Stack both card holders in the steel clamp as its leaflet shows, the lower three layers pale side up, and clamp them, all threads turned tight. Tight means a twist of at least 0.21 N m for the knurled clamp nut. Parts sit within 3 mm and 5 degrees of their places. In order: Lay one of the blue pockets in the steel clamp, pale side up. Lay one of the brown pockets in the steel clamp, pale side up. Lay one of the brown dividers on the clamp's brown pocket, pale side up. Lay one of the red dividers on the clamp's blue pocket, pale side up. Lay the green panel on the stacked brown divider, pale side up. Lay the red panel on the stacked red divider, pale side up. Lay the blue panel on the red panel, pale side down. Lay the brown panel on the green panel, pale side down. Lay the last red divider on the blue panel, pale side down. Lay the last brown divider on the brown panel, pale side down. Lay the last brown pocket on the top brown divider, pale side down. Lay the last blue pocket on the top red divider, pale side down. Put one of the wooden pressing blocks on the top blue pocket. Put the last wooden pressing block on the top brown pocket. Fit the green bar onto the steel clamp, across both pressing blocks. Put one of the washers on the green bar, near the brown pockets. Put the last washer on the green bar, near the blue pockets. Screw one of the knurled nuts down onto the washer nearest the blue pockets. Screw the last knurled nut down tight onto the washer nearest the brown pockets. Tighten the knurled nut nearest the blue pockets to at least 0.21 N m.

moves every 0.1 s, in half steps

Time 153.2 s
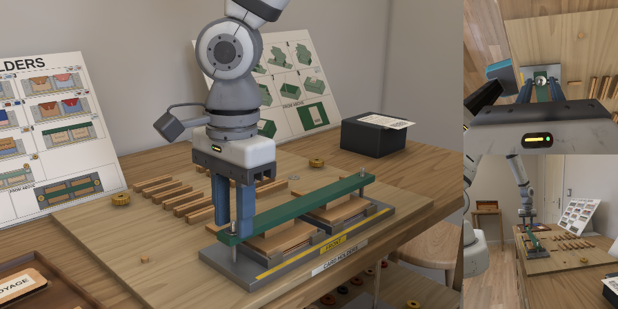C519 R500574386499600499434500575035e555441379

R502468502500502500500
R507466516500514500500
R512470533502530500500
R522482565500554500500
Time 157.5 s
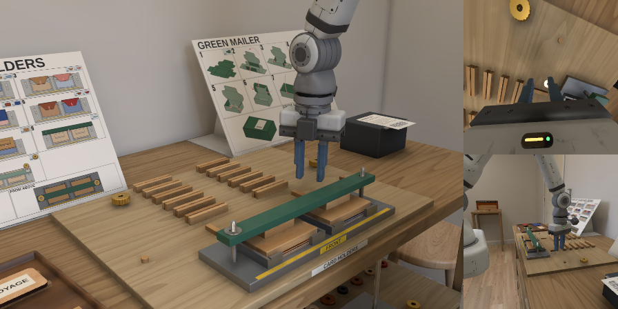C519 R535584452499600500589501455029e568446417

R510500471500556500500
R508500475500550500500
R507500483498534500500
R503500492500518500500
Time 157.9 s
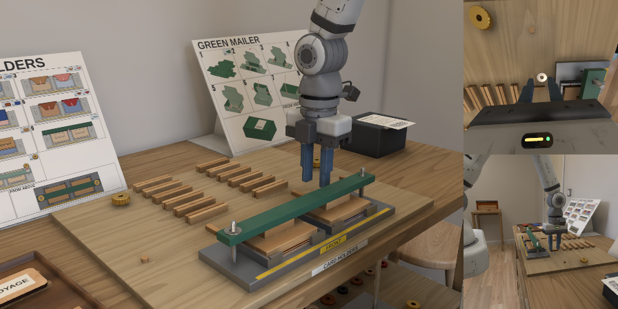C519 R537584447500600500568500426029e568444415

R502500496
hold
hold
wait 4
R500502500
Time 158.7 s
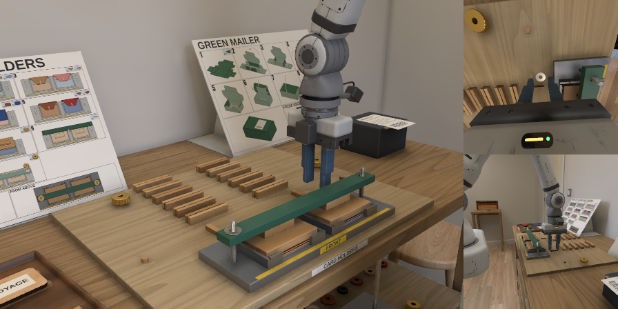C519 R537584447500600500566500425029e568444414

R500508500
R500516500
R500522500
R500522500
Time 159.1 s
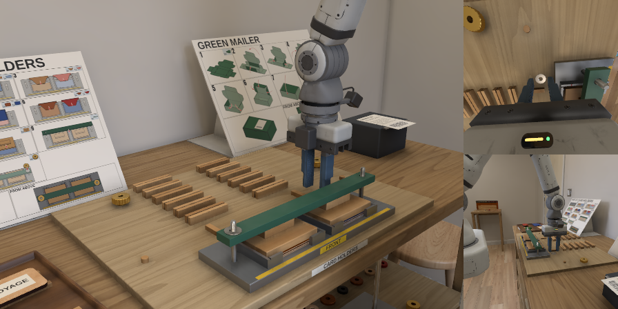C519 R537588447500600500566500425029e566446416

R500516500
R502510500
R502506500
hold
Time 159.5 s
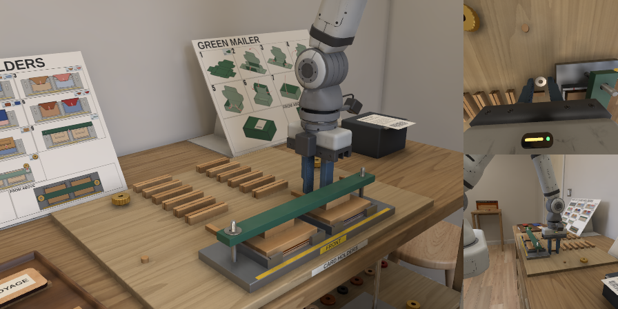C519 R537590447500600500566500425028e565447418

hold
hold
R500502500500500500484
hold
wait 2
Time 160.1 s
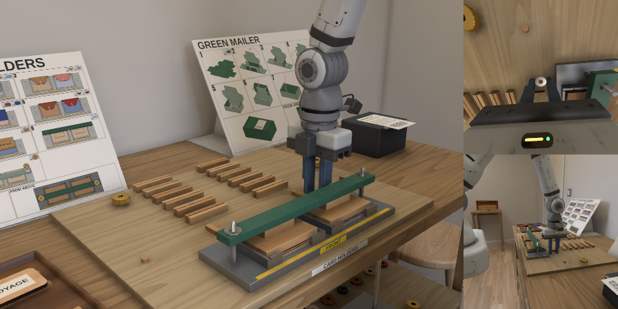C519 R537590447500600500566500425023e565447418

hold
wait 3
R500486500
R502462498
R515426489
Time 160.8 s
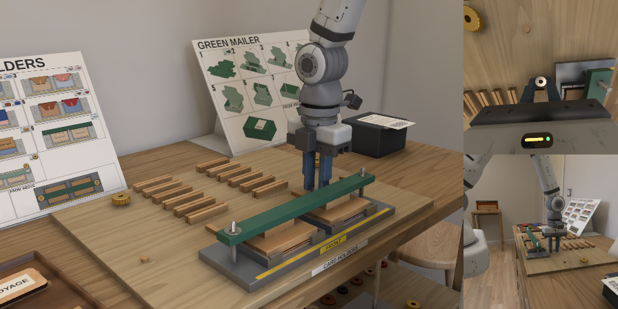C519 R537586447500600500566500425023e567445415

R530402476
R553412458
R568440445
R563472450
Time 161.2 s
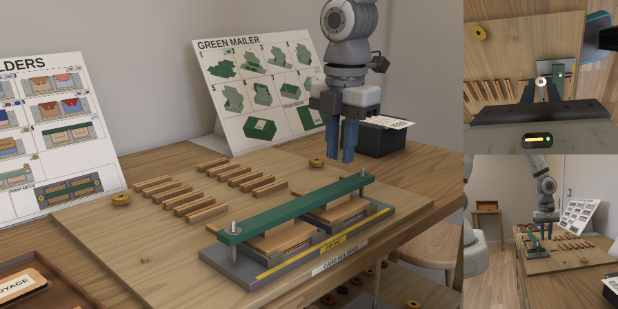C519 R548569439499600501566501425023e583433400

R548492463
R525508480
R510514493
R502510500
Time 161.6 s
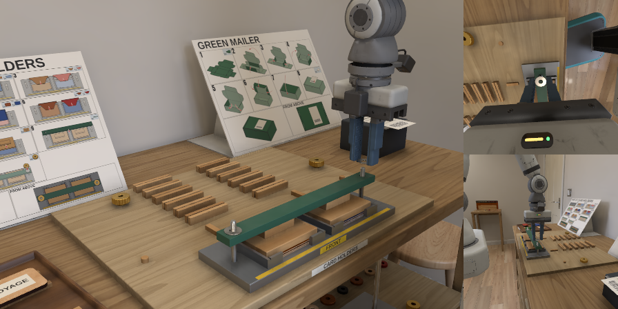C519 R554569433500600500566500425023e586431397

R500504500
hold
hold
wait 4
R500502500
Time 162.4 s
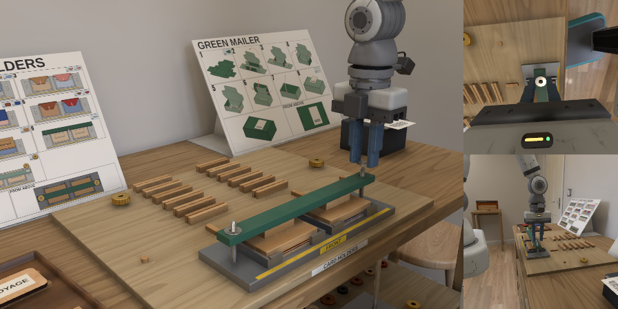C519 R554570433500600500566500425023e586431398

R500504502
R500506502
hold
R500504500
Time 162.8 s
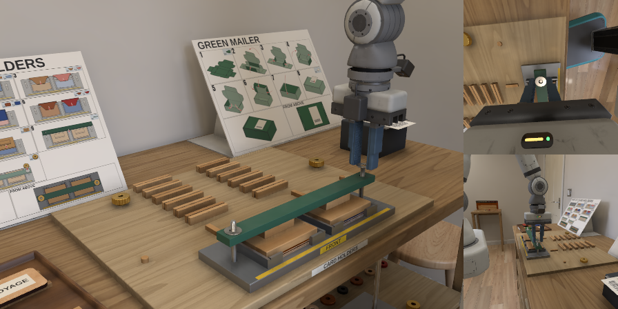C519 R554571434500600500566500425023e585431399

R500504500
R500506500
R500506500
R500506500
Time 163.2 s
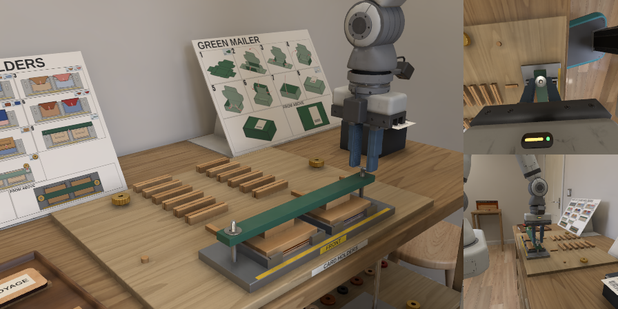C519 R554572434500600500566500425023e584432400

R500508500
R500508500
R500508500
R500508500
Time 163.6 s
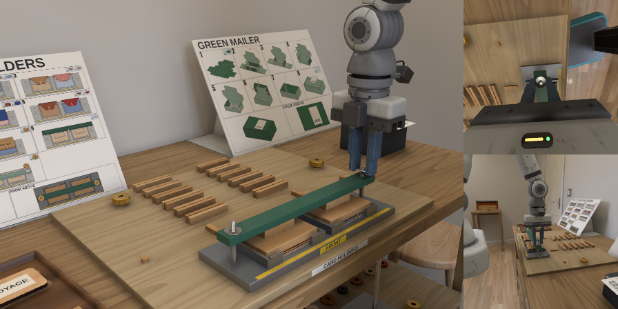C519 R554574434500600500566500425022e583433401

R500506500
R500504500
R500504500
hold
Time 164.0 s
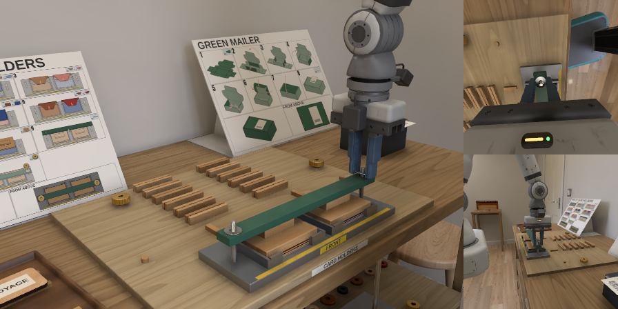C519 R554575434500600500566500425022e582433402

hold
R500500500
hold
hold
hold
R500500500500500500512
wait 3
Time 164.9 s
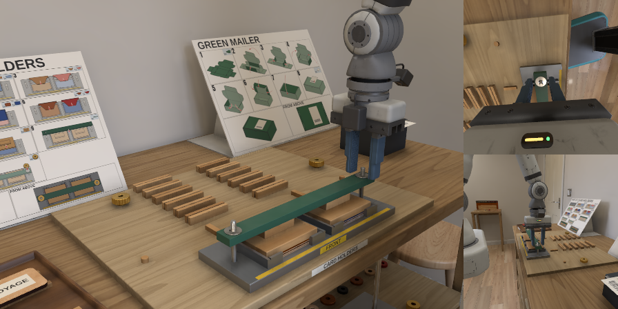C519 R554575434500600500566500425034e582433402

R500494500
R500482500
R500470504500496500500
R499466512500488500500
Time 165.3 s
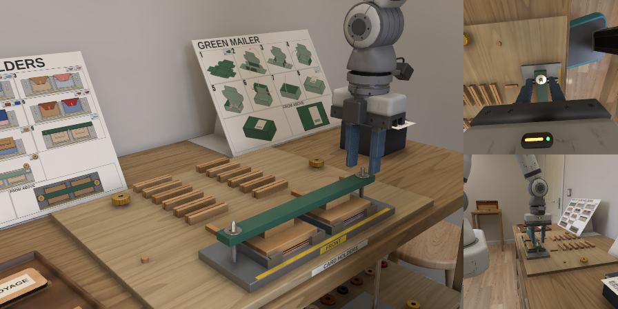C519 R554571434500600500567500425034e585432399

R494472526500470500512
R487486551498444500500
R485496571498422500500
R482500585500410500500
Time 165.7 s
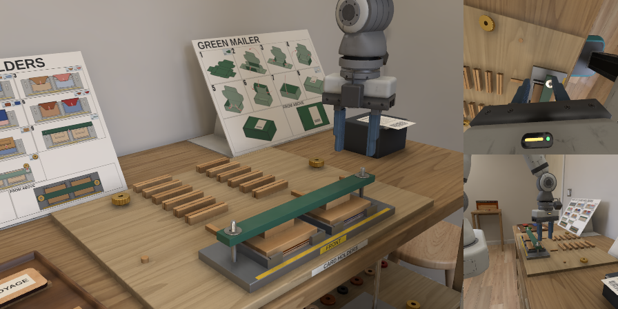C519 R552567444500600499590500456046e585433402

R482500587502404500500
R482500587500402500500
R482502589500402500500
R480506590502402500500
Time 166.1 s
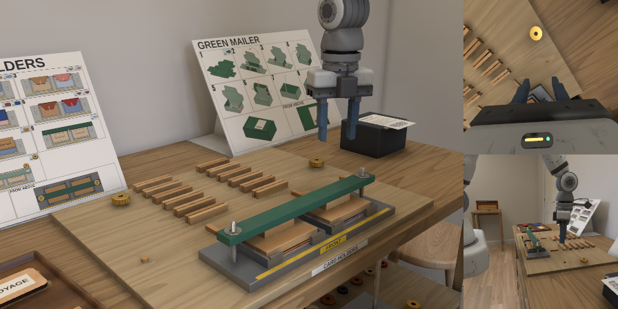C519 R548568463500600499596500527046e581438413

R482516585502404500500
R483534579500412500500
R487548567500426500500
R489552545500448502500
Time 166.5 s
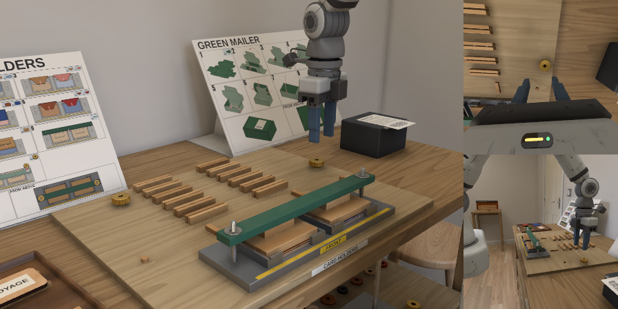C519 R544574481500600499561501579046e577447426

R494544524502470502500
R499526512502486500500
R500512504
hold
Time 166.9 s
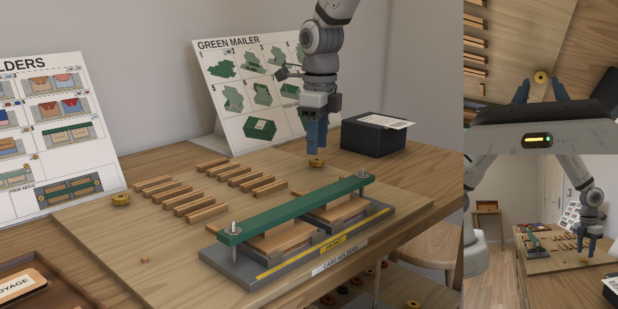C519 R543581484500600500548500588046e574452431

hold
hold
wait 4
R500508500
R500518500
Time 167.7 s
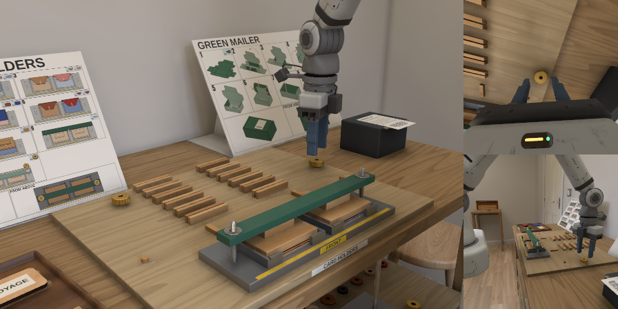C519 R543582484500600500549500587046e574453431

R500530500
R502534500
R502526500
R500514500
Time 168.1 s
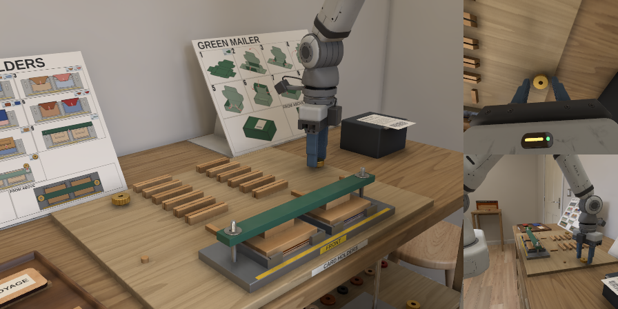C519 R543588484500600500549500587046e573456434

R500506500
hold
hold
R500498500500500502476
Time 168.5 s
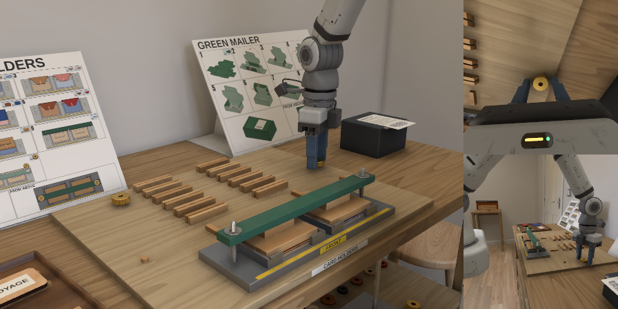C519 R543589484500600500549500587046e572456435

hold
R500500500500500500500
R500500500
hold
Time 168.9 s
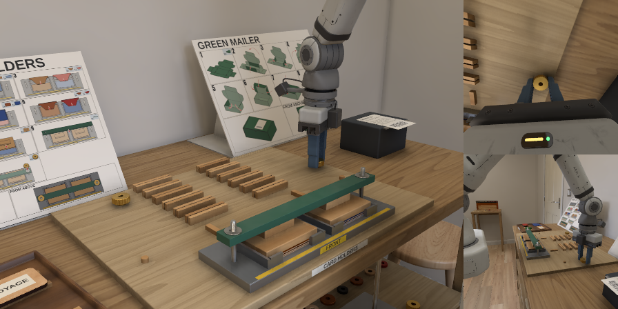C519 R543589484499600500549500587029e572456435

hold
hold
R500500500500500500490
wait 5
R500484500
R500462498500498500500
R503428492500488500500
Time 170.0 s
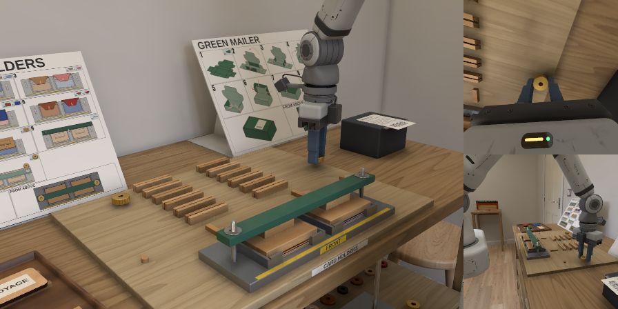C519 R543585484499600500548500588029e573454433

R505404482500472500500
R509412461500446500500
R512440443500420498500
R513470433500404498500
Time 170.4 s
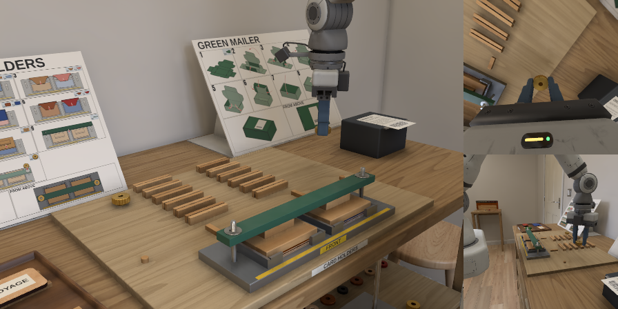C519 R545568476499600500511500599029e579443420

R515488429498398500500
R517498427498394500500
R515500427500394500500
R515500427500394500500
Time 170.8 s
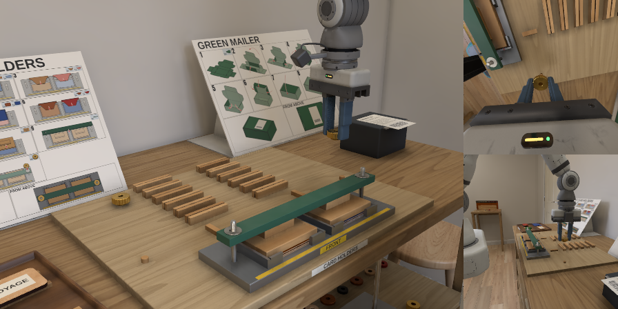C519 R548567460500600500438500578029e582437411

R515498427500394500500
R515498427500394500500
R515500429498396500500
R515500431498400500500
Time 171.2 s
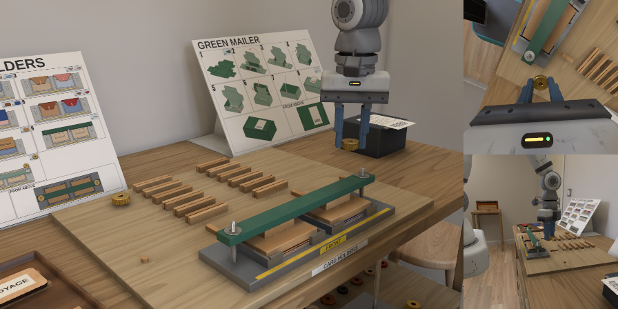C519 R552567445500600500401500511029e585432402

R514500439500410500500
R511498453500432500500
R506500470498454500500
R503508486498476500500
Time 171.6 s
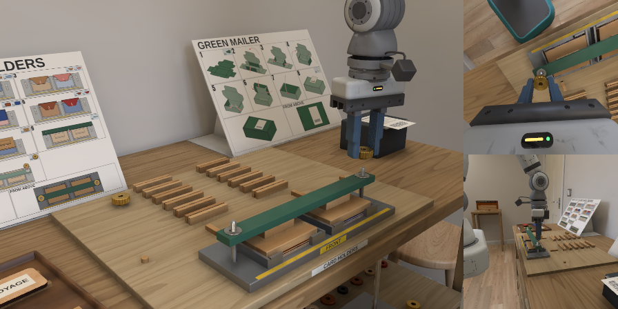C519 R554567434500600500409500459029e588430396

R502514494500492500500
hold
R500502500
hold
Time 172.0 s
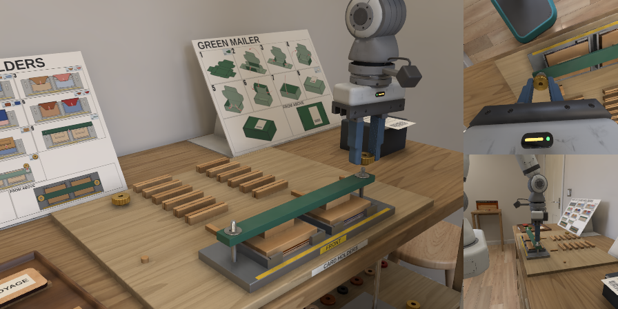C519 R554569433500600500410500456029e587430397

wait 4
R500500500
R500502500
R500504500
R500504500
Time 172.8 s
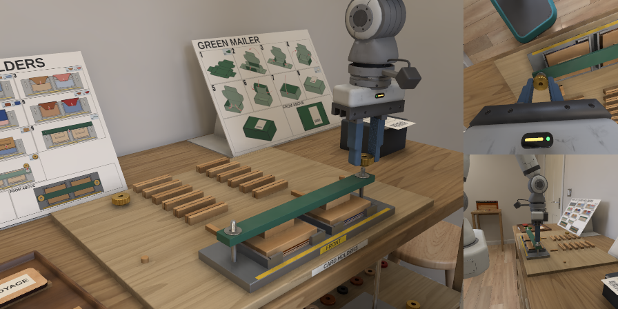C519 R554569433500600500410500456029e586431397

R500504500
R500504500
R500504500
R500504500
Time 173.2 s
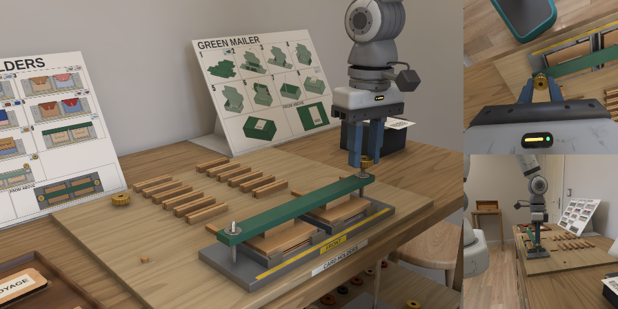C519 R554570434500600500410500456029e586431398

R500504500
R500506500
hold
R500504500
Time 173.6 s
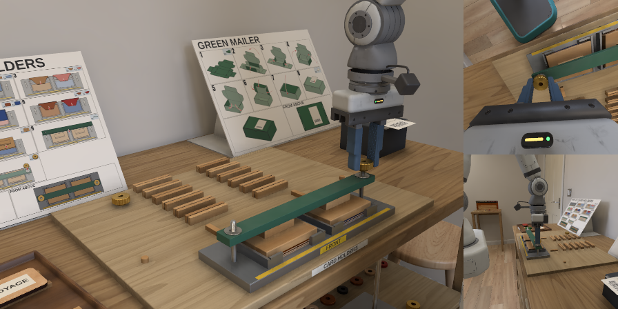C519 R554571434500600500410500456029e585432399

R500504500
R500504500
R500504500
R500504500
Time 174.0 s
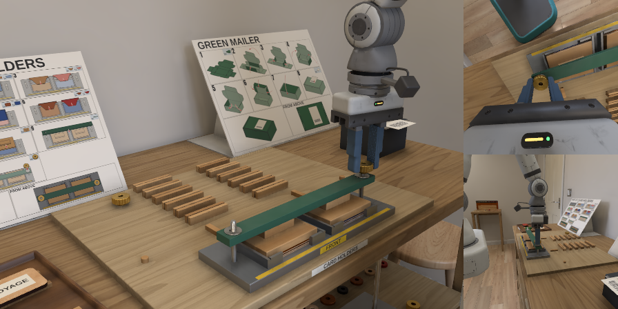C519 R554572434500600500410500456029e584432400

R500498500
hold
hold
hold
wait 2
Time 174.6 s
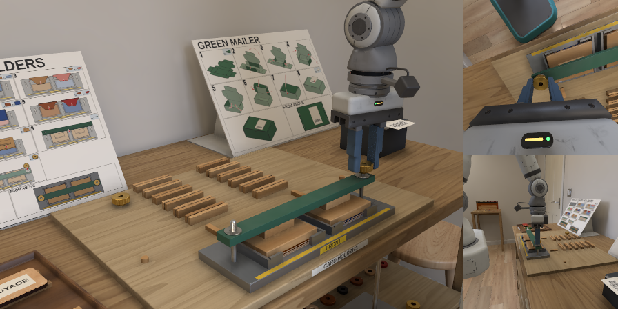C519 R554572434500600500410500456029e584432400

R500500500500550500500
R500500500500600500500
R500500500500618500500
R500500500500618500500
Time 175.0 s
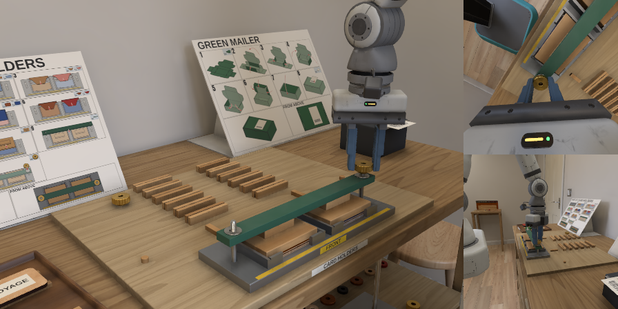C519 R554572434500600500403500524029e584432400

R500500500500618500500
R500500500500620500500
R500500500500620500500
R500500500500620500500
